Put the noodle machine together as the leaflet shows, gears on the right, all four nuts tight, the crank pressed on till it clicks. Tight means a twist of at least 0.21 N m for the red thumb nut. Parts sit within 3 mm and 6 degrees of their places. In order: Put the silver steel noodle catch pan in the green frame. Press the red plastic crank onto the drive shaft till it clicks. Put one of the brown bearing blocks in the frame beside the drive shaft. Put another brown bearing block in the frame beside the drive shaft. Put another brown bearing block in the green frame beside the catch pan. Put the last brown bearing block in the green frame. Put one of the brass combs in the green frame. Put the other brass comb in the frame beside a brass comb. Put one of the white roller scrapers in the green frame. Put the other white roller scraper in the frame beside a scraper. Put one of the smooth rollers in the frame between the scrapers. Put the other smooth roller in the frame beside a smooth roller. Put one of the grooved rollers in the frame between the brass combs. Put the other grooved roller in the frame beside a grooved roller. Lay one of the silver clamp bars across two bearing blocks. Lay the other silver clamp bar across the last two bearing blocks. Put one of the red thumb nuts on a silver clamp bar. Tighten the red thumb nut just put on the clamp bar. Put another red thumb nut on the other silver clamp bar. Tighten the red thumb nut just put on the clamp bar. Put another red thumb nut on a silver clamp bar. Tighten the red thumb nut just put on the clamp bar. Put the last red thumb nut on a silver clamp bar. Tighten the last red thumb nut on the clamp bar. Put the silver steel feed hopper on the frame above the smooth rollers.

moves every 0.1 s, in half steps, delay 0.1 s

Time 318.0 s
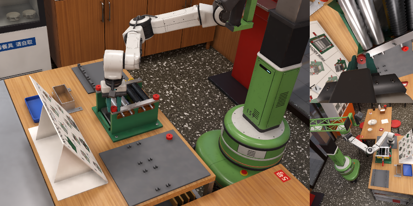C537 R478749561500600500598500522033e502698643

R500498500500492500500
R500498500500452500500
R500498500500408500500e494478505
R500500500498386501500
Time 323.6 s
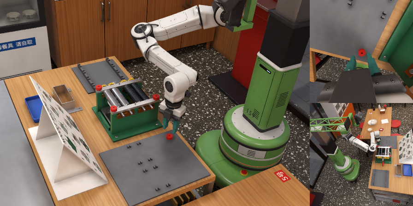C537 R537769557499600500416500554036e504703636

R500544504
R499546503
R501540502e506516499
R498530501
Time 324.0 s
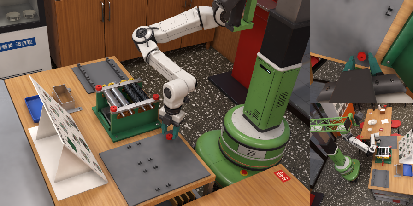C537 R537778557500600500415500553042e506708637

R500516500
hold
hold
R500498500
hold
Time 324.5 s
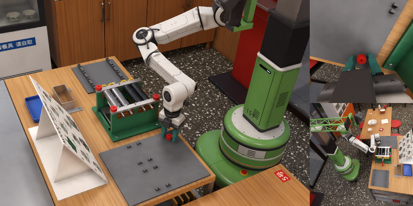C537 R537781557500600500415500553042e506710637

R500498500500500500460
R500500500500500500460
R500500500500500500460
hold
R500498500500500500462
hold
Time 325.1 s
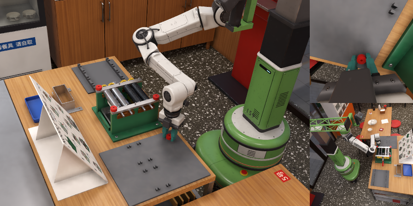C537 R537781557500600500415500553027e506710637

hold
hold
R500490500
R500472500
R500444500
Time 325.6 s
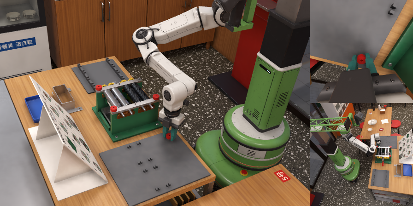C537 R537780557500600500415500553027e506709637

R500416500500498500500e483454497
R499392503500496500500e479438495
R499378503500494500500e479430498
R496374509502488499500e480428501
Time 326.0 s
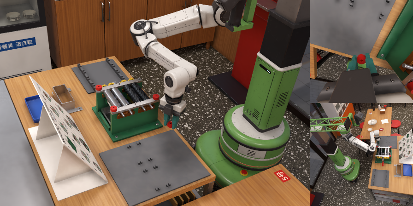C537 R537761558500600499414500551027e503701637

R492372515502480499500e481420507
R488384524502466499500
R480402535502448499500
R474434545500432500500
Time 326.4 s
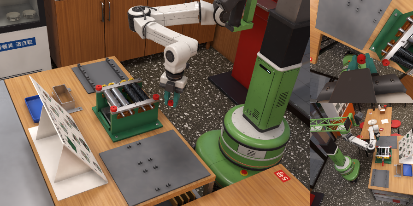C537 R535736561500600500406500534027e499685639

R467468555500420500500
R465490558502414499500
R466498560500410500500e506492573
R466500560501410502500e508492572
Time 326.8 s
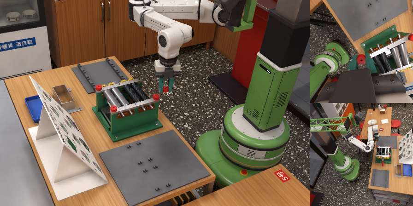C537 R528729573501600500403501476027e498680652

R465500558501412502500
R462498558500412500500
R462498558500410500500
R460498559501410502500
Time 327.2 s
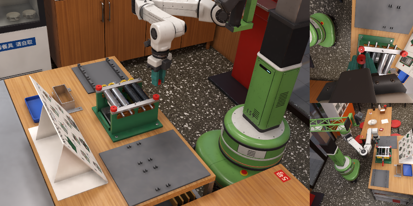C537 R520729585500600500437500422027e501679667

R460498559501410502500e523498567
R462498558500412500500e525494566
R463500559500412500500
R466500560500410500500
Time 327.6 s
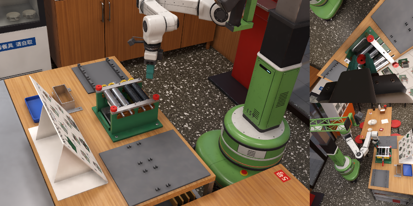C537 R512729598500600500496500400027e506679682

R467498562501410502500
R469502563501410502500
R469508563500412500500e537500560
R475524556500422500500
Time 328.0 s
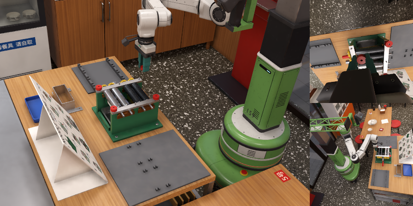C537 R506730611500600500558500418027e513680695

R480546544501438502500
R489556526500458500500
R495548512500480500500
R499532503
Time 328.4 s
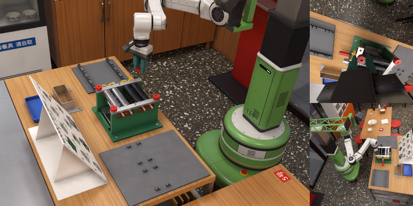C537 R502739619500600500585500447027e519685703

R500518500
R500508500
R500504500500498500500
hold
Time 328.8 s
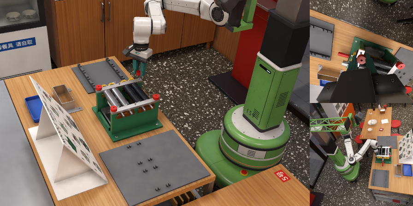C537 R502742619500600500585500448027e520688703

hold
R500498500
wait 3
R501500502
R502502504500502500500
R502504504
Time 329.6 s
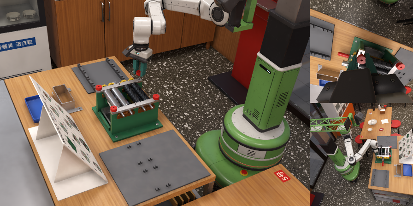C537 R502743619500600500585500448027e520688703

R501506502
R500508500
R500510500
R502512499
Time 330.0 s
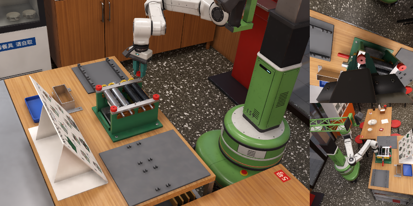C537 R502744619500600500585500447027e521689703

R500512500
R500510500
R500508500
R500510500
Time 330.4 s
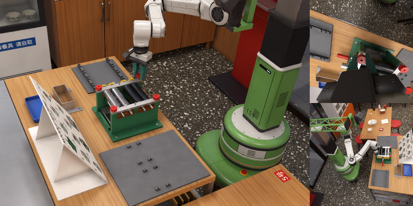C537 R502747619500600500585500447027e521691703

R500512500
R500508500
hold
hold
